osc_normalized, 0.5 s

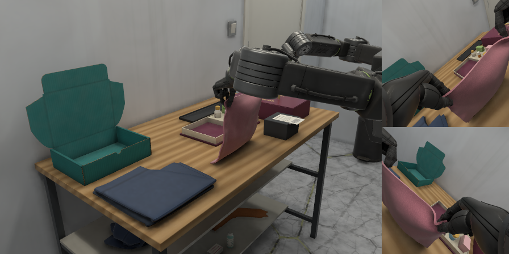R 532 -107 1051, 9 17 -98, 98 16 12, 0, tips 13 33 106, 21 43 106, 7 43 107, -9 36 47, -18 35 43. L 543 122 1043, 7 -18 -98, -96 24 -12, 0, tips 12 -32 106, 21 -42 105, 5 -44 107, -8 -36 47, -18 -35 43. Base. Camera -21 1033 1376, 58 -73 -36, -79 -61 -3

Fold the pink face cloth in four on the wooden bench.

[-0.106, 0.008, -0.115, 0.001, 0.041, 0.000, 1.00, 0.000, 0.000, 0.000, 0.000, 0.000, 0.000, 0.000, 0.000, 0.000, 0.000, 0.000, 0.000, 0.000, 0.000, 0.000, -0.104, 0.007, -0.098, 0.001, 0.041, 0.000, 1.00, 0.000, 0.000, 0.000, 0.000, 0.000, 0.000, 0.000, 0.000, 0.000, 0.000, 0.000, 0.000, 0.000, 0.000, 0.000, 0.000, 0.000, 0.000]
